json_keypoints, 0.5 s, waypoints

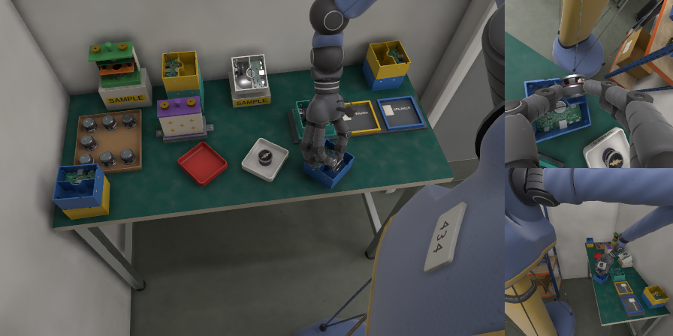R 267 -464 100, -21 55 -81, 61 72 33, 41, tips 0 -50 176, 15 1 170, -15 27 178. Base. Camera 286 126 980, 15 -50 -85, -96 -27 -1
{"arm": {"points": [291.2, -530.6, 197.3, 247.7, -486.2, 90.2, 285.4, -442.2, 110.8], "thumb": [0.0, -50.1, 176.3], "index": [15.2, 1.0, 169.6], "middle": [-15.2, 26.7, 177.9]}, "base": [0.0, 0.0, 0.000]}

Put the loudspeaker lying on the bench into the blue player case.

{"arm": {"points": [289.8, -531.5, 190.3, 250.0, -480.8, 86.5, 278.9, -447.3, 102.4], "thumb": [0.0, -41.7, 175.6], "index": [15.2, -8.8, 164.2], "middle": [-15.2, 26.8, 177.8]}, "base": [0.0, 0.0, 0.001]}
